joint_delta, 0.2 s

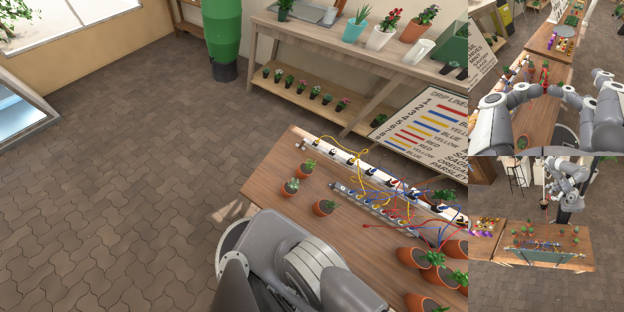R joints 112 53 143 132 162 -155 74, 331 -261 561, 20 -81 -56, -96 -27 5, 6, tips 0 -17 159, 30 94 177, 0 12 162, -30 94 177. Torso joints 746. Base. Head 35 61. Camera -6 194 858, 40 28 -87, 57 -82 0

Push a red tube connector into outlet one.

R500501500500500500500494t500509494i500499500m500488493r500500500 B500500500
